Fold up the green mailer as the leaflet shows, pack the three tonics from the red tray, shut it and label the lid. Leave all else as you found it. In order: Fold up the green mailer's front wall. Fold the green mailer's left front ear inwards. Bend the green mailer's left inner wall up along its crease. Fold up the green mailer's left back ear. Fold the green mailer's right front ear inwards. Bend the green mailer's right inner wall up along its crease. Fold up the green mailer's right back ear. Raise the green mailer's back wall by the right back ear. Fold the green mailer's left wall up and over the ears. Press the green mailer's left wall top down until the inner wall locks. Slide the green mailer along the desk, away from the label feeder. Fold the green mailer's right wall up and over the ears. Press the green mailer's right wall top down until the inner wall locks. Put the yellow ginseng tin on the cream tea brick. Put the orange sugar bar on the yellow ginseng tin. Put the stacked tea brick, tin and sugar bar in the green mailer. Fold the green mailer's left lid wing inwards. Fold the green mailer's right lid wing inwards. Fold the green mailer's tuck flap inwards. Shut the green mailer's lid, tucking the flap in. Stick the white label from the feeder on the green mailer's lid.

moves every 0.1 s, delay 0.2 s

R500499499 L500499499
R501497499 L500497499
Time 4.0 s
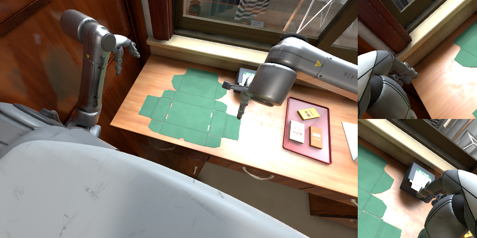C561 R558624335500600500542500591104t509490633i525612635m507613635r489613631e629571280 L447623383500600500458500409104t509510633i525388635m506387635r489387631e417634303 E525561

R501493498e500494499 L500492498e501493501
R501486498e500487499 L501485498e501486500
R500479498e500480500 L501478498e501479501
R500474498e500477500 L500474498e500477503
R500471499e500475501 L500471499e500475506
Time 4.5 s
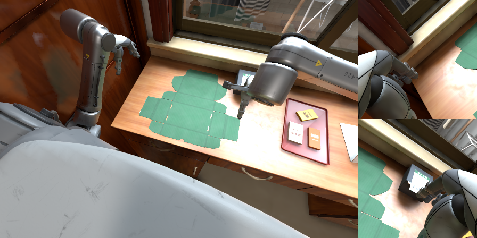C561 R558623335500600500542500591104t509490633i525612635m507613635r489613631e629572280 L447623382500600500458500409104t509510633i525388635m506387635r489387631e417636304 E525561

R500474499e500476500 L500474499e500477504
R500477499e500478500 L501477499e501478502
R501479498e500479499 L501478499e501478501
R501478498e500479499 L501477499e501478501
R500478498e500479500 L500477498e501478501
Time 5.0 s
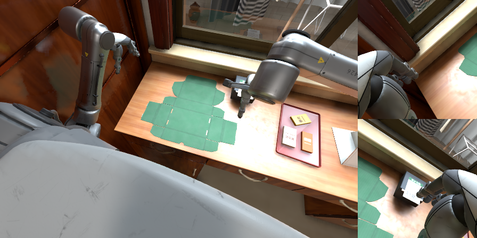C561 R558622335500600500542500591104t509490633i525612635m507613635r489613631e629570280 L447621383500600500458500409104t509510633i525388635m506387635r489387631e417634304 E525561

R500478499e500479500 L500478498e501479500
R500478499e500479500 L500478498e501478501
R501478499e500479499 L501478499e501478501
R501477498e500478499 L501477499e501478501
R501478498e500478499 L501477498e501478501
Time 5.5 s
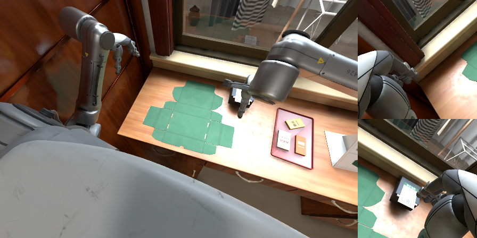C561 R558622335500600500542500591104t509490633i525612635m507613635r489613631e629570280 L447622382500600500458500409104t509510633i525388635m506387635r489387631e417634304 E525561

R500481498e500481499 L500480498e501479499
R500487498e500486499 L500486498e501483497
hold
hold
hold
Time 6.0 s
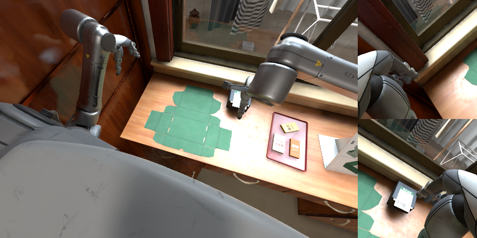C561 R558624335500600500542500591104t509490633i525612635m507613635r489613631e629571280 L447623382500600500458500409104t509510633i525388635m506387635r489387631e417635303 E525561

hold
hold
E498500
E485496
E460490
E427482
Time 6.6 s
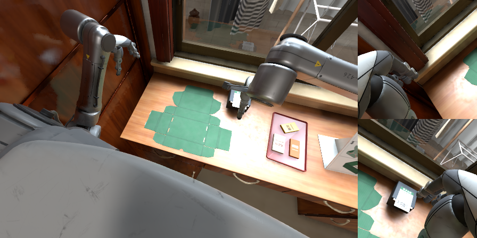C561 R557624335500600500541500591104t509490633i525612635m507613635r489613631e628571281 L445623382500600500459500409104t509510633i525388635m506387635r489387631e416635302 E525560

E395474
E368468
E351463
E344461
E347462
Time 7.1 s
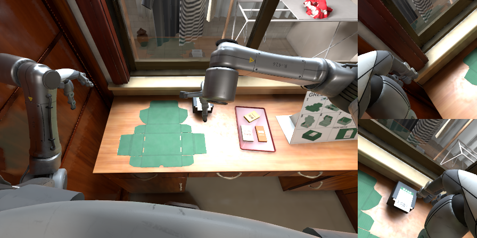C555 R507626348500600500497500600104t509490633i525612635m507613635r489613631e595573330 L386625341500600500503500400104t509510633i525388635m506387635r489387631e395636257 E499554

E361466
E385472
E418480
E453488
R501499500
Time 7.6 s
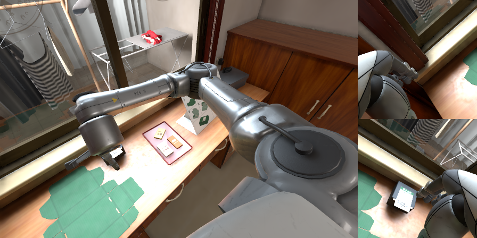C544 R428629320500600500431500572104t509490633i525612635m507613635r489613631e505576366 L344628234500600500569500428104t509510633i525388635m506387635r489387631e407640177 E457544

hold
hold
hold
hold
hold
E503501
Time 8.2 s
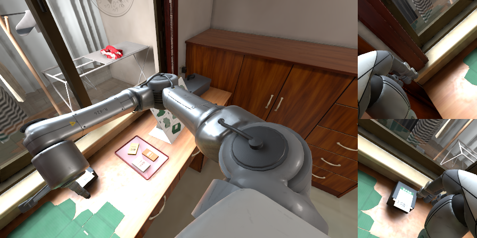C543 R419629311500600500423500564104t509490633i525612635m507613635r489613631e490576366 L344629216500600500577500436104t509510633i525388635m506387635r489387631e413640167 E450542

E517502
E542503
E573505
E604507
E631508
E651510
